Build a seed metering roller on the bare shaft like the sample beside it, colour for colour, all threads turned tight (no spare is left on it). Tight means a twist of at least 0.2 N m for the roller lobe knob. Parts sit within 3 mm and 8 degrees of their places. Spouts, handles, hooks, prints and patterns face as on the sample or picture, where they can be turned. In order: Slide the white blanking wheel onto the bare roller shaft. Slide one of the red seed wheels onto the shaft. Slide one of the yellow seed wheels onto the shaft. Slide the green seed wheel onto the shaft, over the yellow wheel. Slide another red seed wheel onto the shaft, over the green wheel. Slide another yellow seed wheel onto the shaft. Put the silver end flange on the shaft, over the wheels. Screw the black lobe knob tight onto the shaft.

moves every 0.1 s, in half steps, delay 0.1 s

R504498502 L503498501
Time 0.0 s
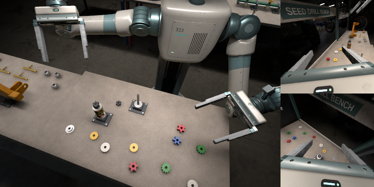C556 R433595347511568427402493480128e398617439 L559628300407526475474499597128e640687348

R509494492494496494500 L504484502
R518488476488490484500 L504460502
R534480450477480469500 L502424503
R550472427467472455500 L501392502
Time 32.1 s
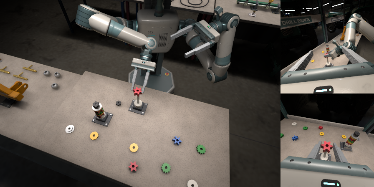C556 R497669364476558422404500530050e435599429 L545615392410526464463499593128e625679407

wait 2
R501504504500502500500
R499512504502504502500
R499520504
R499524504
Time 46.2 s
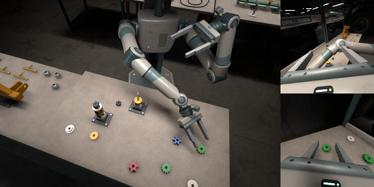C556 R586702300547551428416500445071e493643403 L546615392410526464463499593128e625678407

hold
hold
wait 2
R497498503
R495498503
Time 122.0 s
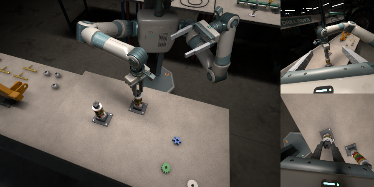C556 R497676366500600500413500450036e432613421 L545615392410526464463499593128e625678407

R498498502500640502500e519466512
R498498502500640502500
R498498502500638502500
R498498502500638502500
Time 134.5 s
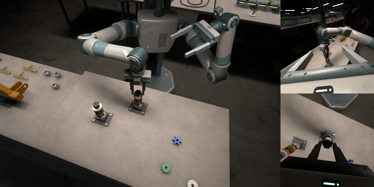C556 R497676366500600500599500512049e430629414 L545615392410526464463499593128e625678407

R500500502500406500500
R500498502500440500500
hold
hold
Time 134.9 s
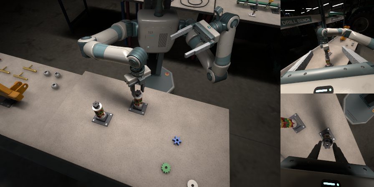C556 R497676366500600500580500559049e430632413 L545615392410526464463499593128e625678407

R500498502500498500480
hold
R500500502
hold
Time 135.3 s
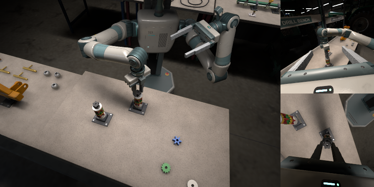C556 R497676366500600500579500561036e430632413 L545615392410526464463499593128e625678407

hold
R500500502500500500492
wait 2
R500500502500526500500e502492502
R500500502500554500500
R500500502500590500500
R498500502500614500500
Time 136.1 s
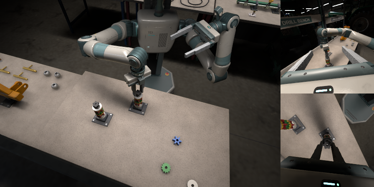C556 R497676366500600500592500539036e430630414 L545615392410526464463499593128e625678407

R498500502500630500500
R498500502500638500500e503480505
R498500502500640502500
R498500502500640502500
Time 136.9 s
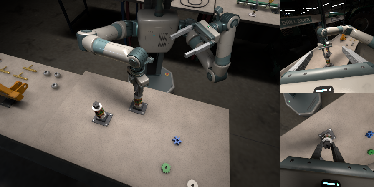C556 R498677366500600500538500407036e430622417 L545615392410526464463499593128e625678407

R498500502500640502500e509472510
R498500502500640502500
R498500502500638502500
R498500502500640502500
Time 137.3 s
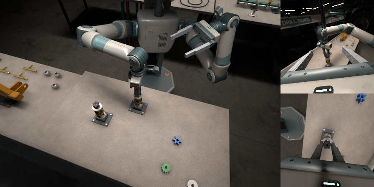C556 R498677366500600500449500414036e431618419 L545615392410526464463499593128e625679407

R498500502500640502500e511470512
R498500502500640500500
R498500502500638500500
R499500504500638500500
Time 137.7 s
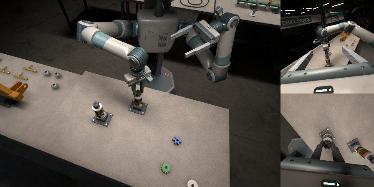C556 R498677366500600500405500468036e432612421 L545615392410526464463499593128e625678407

R499498504500638502500e517468512
R499498504500640500500
R499498504500640500500
R499498504500640500500e524464513
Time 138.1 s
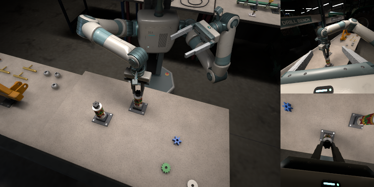C556 R497677366500600500412500547036e434607424 L545615392410526464463499593128e625678407

R499498504500640500500
R499498504500640500500
R501498504500638500500
R500498502500636500500
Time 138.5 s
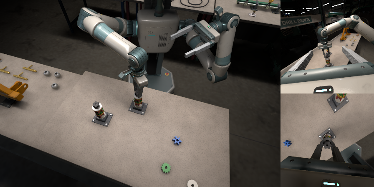C556 R497677366500600500474500596036e438600427 L545615392410526464463499593128e625678407

R500498502500618500500e532466513
R500498502500596500500
R500498502500560500500
R500498502500530500513
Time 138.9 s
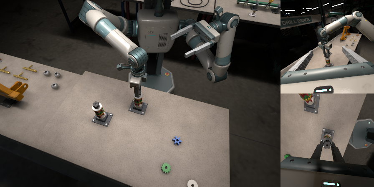C556 R497677366500600500533500594036e442595430 L545615392410526464463499593128e625678407

hold
hold
hold
R498498502500474500500
R498498502500446500500
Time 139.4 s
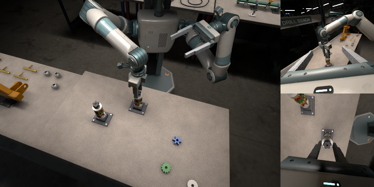C556 R497677366500600500536500593049e442595430 L545615392410526464463499593128e625678407

R498498502500410500500
R498498502500386500500
R500500502500370500500
R500500502500364500500
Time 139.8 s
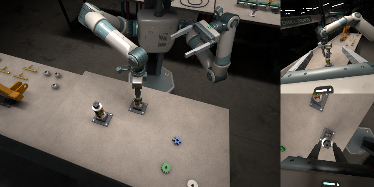C556 R497677366500600500475500597049e438600427 L545615392410526464463499593128e625678407

R500500502500362500500e482540477
R498498502500360500500
R500498502500360500500
R498498502500360500500
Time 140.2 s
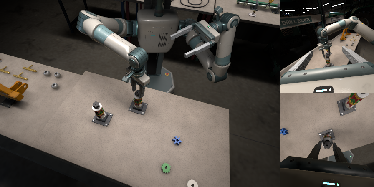C556 R497677366499600500418499557049e434606424 L545615392410526464463499593128e625678407

R500498502500362500500e490538482
R500498502500362500500
R500498502500360500500
R500498502502360500500e494534483
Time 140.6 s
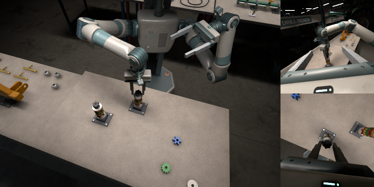C556 R497677366499600500402499480049e432612421 L545615392410526464463499593128e625678407

R498500502502360500500
R498500502502362500500
R500500502500362500500
R500498502500360500500e499530486
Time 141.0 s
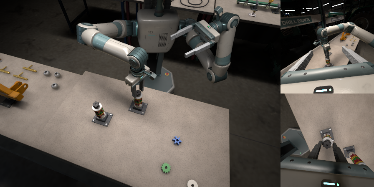C556 R497677366500600500448500415049e431618419 L545615392410526464463499593128e625678407

R500498502500360500500
R500498502500360500500
R500498502500360500500
R500498502502360500500e502526489
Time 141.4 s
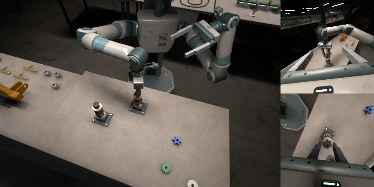C556 R497677366500600500526500404049e430623417 L545615392410526464463499593128e625678407

R500498502500362500500
R500498502500362500500
R500498502500362500500
R498498502500360500500
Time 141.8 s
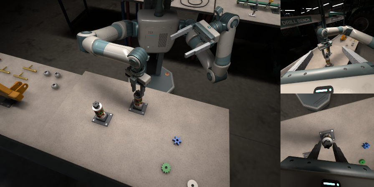C556 R497677366500600500588500453049e430627415 L545615392410526464463499593128e625678407

R498500502500360500500e506522488
R500498502500364500500
R500498502500382502500
R500498502500404500500
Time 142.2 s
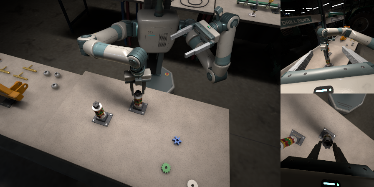C556 R497677366500600500595500531049e430630414 L545615392410526464463499593128e625678407

R500498502500440500500
R498498502500470500500
hold
R500498502500498500480
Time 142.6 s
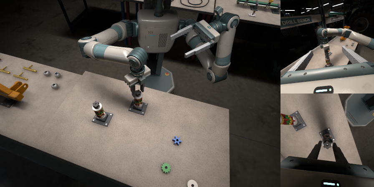C556 R497677366500600500579500561049e430632413 L545615392410526464463499593128e625678407

R500500502
hold
hold
R500500502500500500492
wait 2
R500500502500526500500
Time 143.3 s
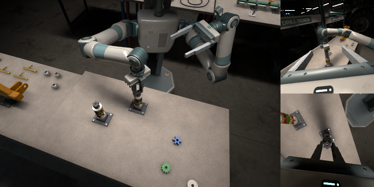C556 R497677366500600500579500562036e430632413 L545615392410526464463499593128e625678407

R500500502500554500500
R500500502500590500500e503486503
R500500502500614500500
R500500500500630500500
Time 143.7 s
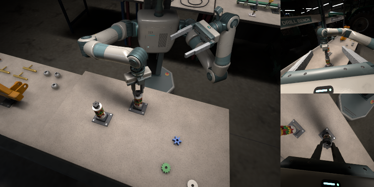C556 R497677366500600500597500523036e430630414 L545615392410526464463499593128e625679407

R498500500500638500500
R498500500498640500500e503478505
R498500500498640502500
R498500500500640502500
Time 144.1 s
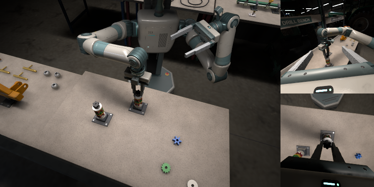C556 R498677366500600500584500446036e430626415 L545615392410526464463499593128e625678407

R498500500500640500500e506476507
R498500500500640502500
R498500502500644502500
R498500502500646502500
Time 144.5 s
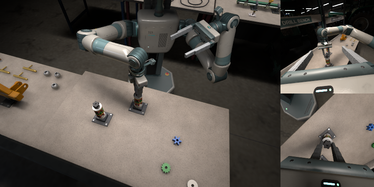C556 R497677366500600500512500401037e430622417 L545615392410526464463499593128e625679407

R500500502498648502500e509470510
R498498502500648502500
R498498502498650500500
R498498502500650500500
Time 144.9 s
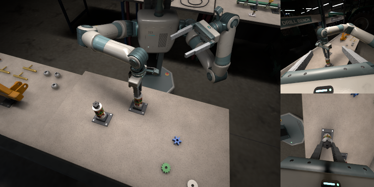C556 R497677366499600500445500417037e431617419 L545615392410526464463499593128e625678407

R498498502498650500500e511468512
R498498502498650500500
R500498502498650500500
R500498500498648500500e517464512
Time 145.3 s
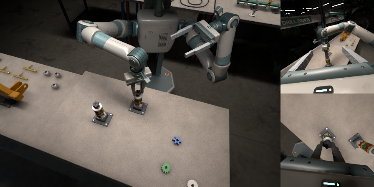C556 R497677366500600500400500494037e432612421 L545615392410526464463499593128e625678407

R500498500500648500500
R498498500500650500500
R498498500500650502500
R498498500500650502500e526460517
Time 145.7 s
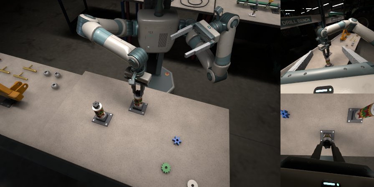C556 R498677366500600500427500568037e434606424 L545615392410526464463499593128e625678407

R498498502500648502500
R498496502498648502500
R498496502500646502500
R498496502500630502500
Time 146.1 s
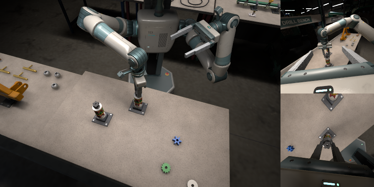C556 R497677366500600500489500599037e438599427 L545615392410526464463499593128e625678407

R498496502500606500500
R500496502500570500500
R500496502500540500512
hold
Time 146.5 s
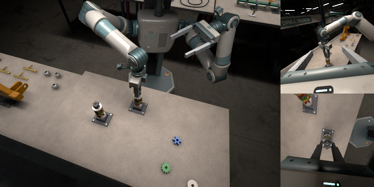C556 R497677366500600500533500594048e441596429 L545615392410526464463499593128e625678407

R500498502500510500500
hold
hold
hold
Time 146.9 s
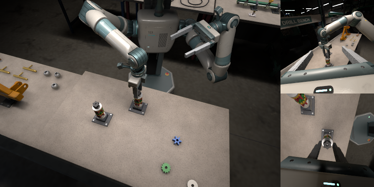C556 R497677366500600500537500593049e441595429 L545615392410526464463499593128e625678407

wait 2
R500498502500474500500
R500498502500446500500
R500498502500410500500
R498498502500386500500
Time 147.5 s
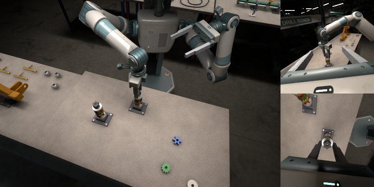C556 R497677366500600500520500598049e440598428 L545615392410526464463499593128e625678407

R498498502500370500500e481538480
R498500502500362500500
R500498502500360500500
R500498502500360500500
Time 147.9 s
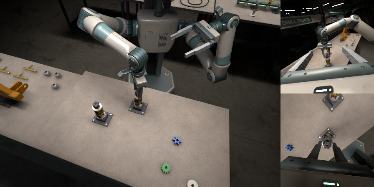C556 R497677366500600500447499585049e436604425 L545615392410526464463499593128e625678407

R500498502500360500500
R498498502500360500500e488536482
R498500502500360500500
R500498502500362500500
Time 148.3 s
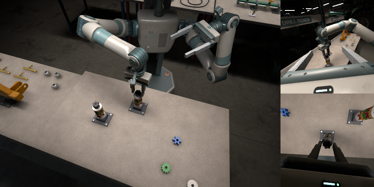C556 R497677366499600500402499520049e433610422 L545615392410526464463499593128e625678407

R500498502500362500500
R500498502502360500500e494536483
R500498502502360500500
R500500502502360500500
